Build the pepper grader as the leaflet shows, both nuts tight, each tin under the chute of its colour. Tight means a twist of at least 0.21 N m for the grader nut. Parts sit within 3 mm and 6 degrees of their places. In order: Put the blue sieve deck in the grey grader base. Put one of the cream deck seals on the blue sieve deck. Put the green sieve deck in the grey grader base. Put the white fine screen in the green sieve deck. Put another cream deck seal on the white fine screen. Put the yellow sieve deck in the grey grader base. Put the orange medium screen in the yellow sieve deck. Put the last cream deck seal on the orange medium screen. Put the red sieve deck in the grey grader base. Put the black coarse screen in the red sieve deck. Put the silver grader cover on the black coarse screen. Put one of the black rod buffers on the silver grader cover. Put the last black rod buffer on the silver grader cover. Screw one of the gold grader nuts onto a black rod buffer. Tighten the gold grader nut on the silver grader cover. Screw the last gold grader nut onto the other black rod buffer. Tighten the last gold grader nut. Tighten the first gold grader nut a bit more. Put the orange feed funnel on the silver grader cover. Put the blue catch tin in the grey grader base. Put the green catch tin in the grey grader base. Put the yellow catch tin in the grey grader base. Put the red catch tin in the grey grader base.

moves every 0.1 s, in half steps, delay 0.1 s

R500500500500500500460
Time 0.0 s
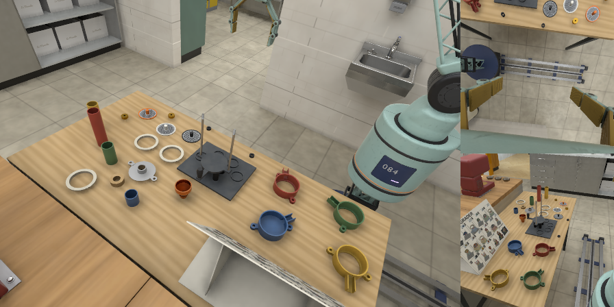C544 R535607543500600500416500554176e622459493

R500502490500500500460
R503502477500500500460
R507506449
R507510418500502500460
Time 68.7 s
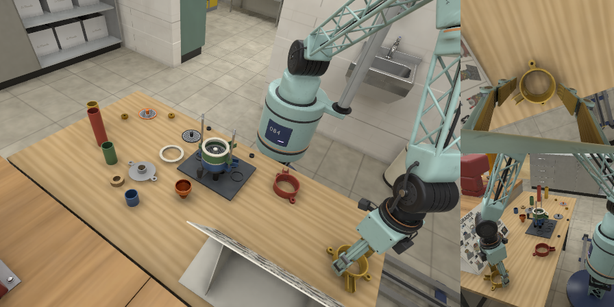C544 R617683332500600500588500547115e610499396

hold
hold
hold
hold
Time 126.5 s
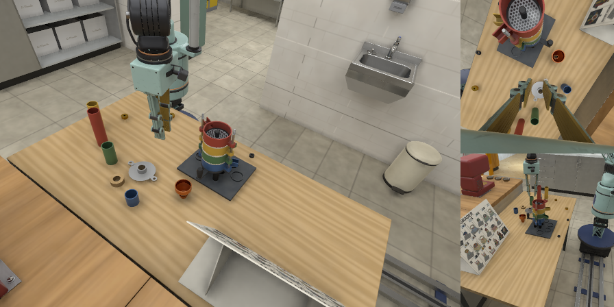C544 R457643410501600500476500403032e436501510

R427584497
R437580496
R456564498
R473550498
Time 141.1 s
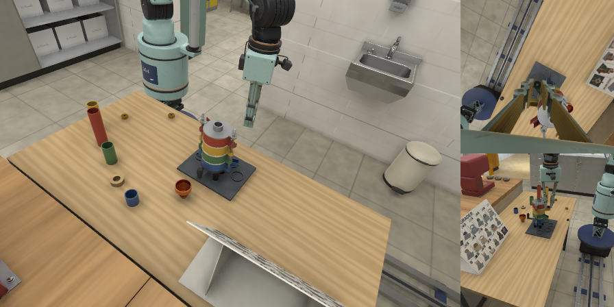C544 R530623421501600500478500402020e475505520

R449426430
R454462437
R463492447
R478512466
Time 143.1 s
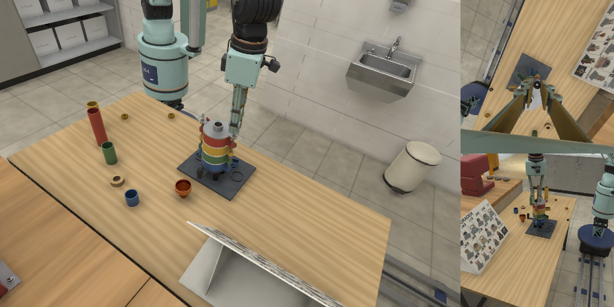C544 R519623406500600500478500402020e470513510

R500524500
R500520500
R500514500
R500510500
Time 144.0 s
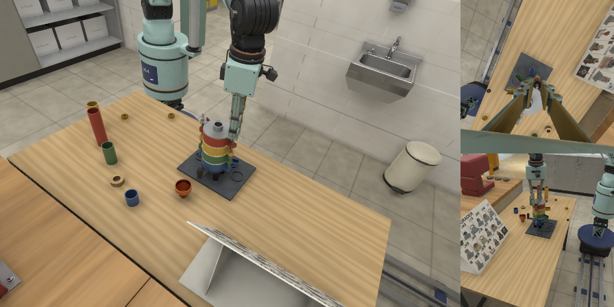C544 R519628406500600500478500402020e471514509

R500500500500500500510
hold
hold
hold
hold
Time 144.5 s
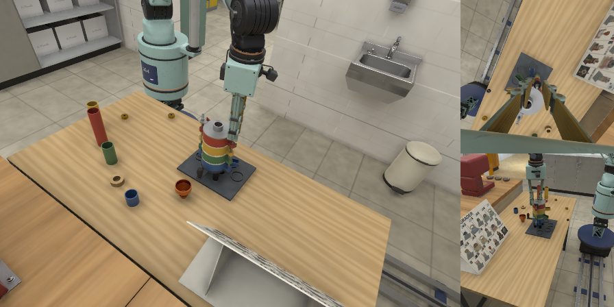C544 R519628406500600500478500402030e471514509

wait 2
R500486500
R500468502
R498438509
R495424522
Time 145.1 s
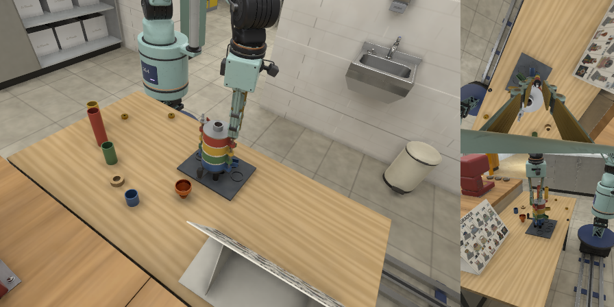C544 R519622407500600500478500402030e470512511

R485446557
R474484592
R469516612
R468528616
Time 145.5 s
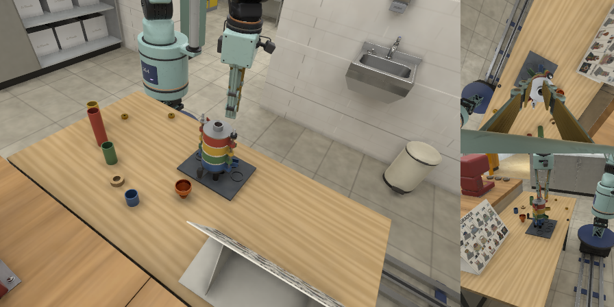C544 R514616424500600499478499402030e465495525

R470548610
R472568599
R474584592
R476588588
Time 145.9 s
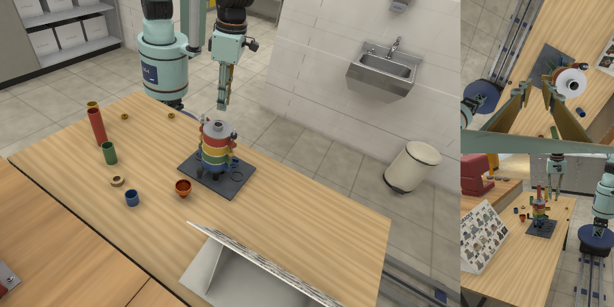C544 R508630446500600498478499402030e462484537

R477586587
R475588586
R476588588
R475588586
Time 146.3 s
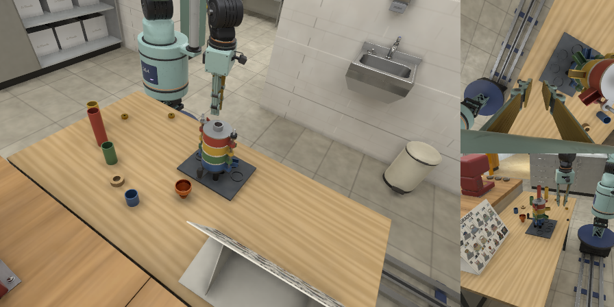C544 R503650464500600499478499402030e463483539

R480582581
R480580572
R484568555
R490556535
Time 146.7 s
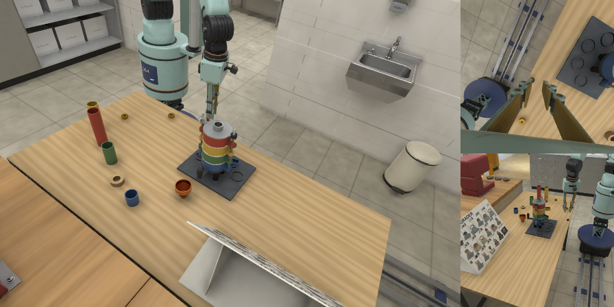C544 R498667480500600499478499402030e466485538

R494538520
R498526509
R499516502
R500510500
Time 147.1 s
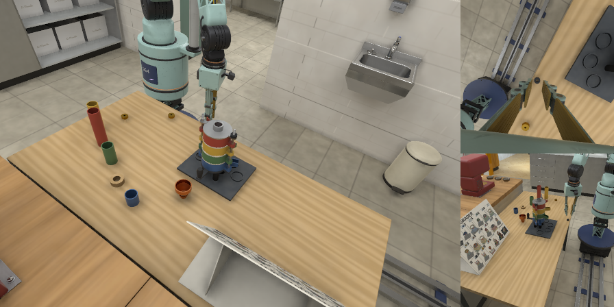C544 R498674482500600500478500402030e468488535

R500504500
R500502500
hold
hold
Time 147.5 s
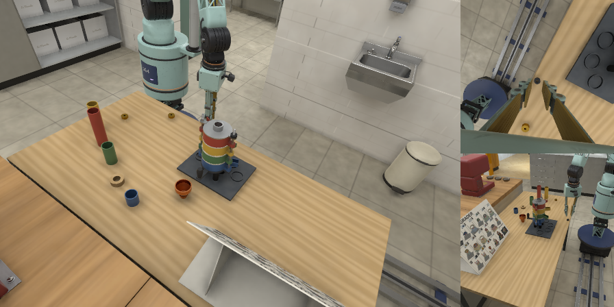C544 R498674482500600500478500402030e468488535

R498514500500500500506
R498528500
R500540500
R500542500
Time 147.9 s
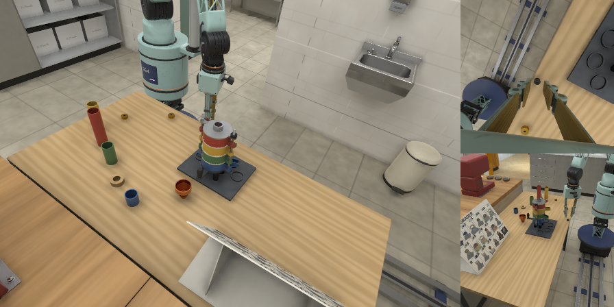C544 R497679482500600500478500402036e469491532

R500540500
R500530500
R500516500
R500508500
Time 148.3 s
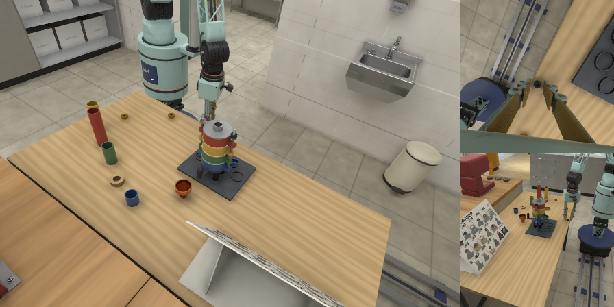C544 R497686482500600500478500402036e472496528

hold
R500502500
hold
hold
R500500500
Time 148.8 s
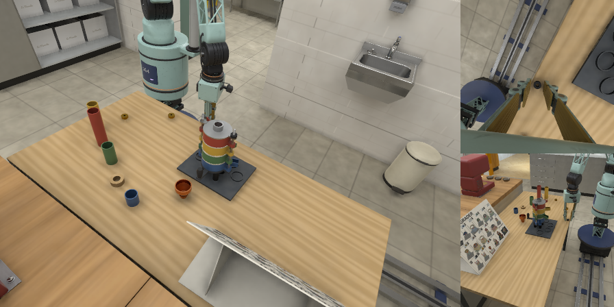C544 R497687482500600500478500402036e472496527

hold
R500500500500500500475
hold
hold
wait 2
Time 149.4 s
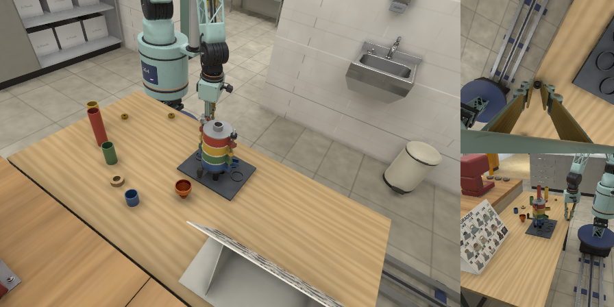C544 R497687482500600500478500402021e472496527

hold
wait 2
R500486500
R499468496
R499440486
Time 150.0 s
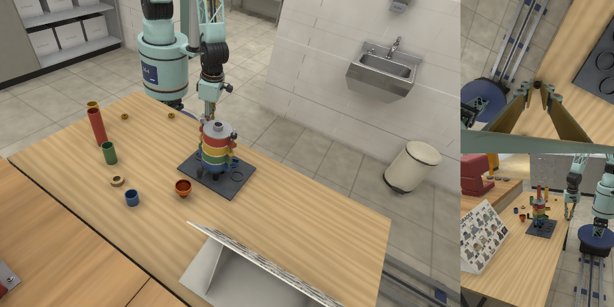C544 R497685482500600500478500402020e471494529

R497420472
R495404454
R494398440
R494398430
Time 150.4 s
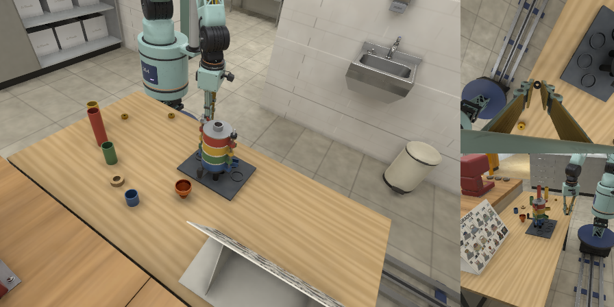C544 R497667475500600500478500402020e463485536

R495398425
R494400423
R495402425
R492400424
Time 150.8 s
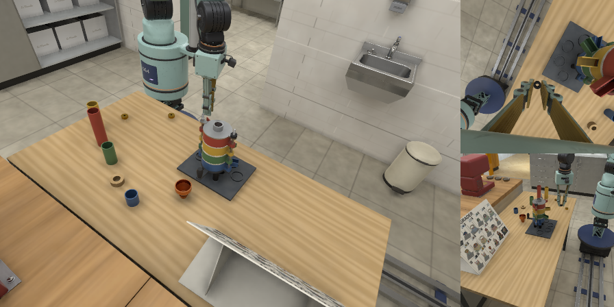C544 R496644459500600501478501402020e457481539

R492402424
R494404421
R493408419
R494426413
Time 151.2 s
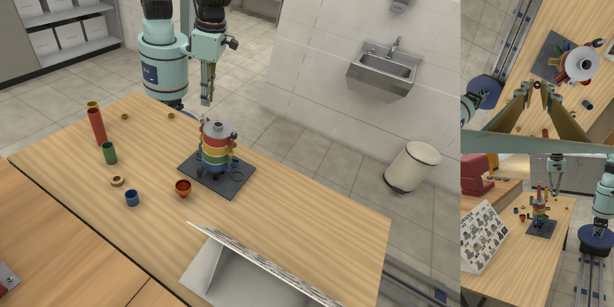C544 R494623443500600501478501402020e453481537

R493448411
R494476421
R494498442
R498514466
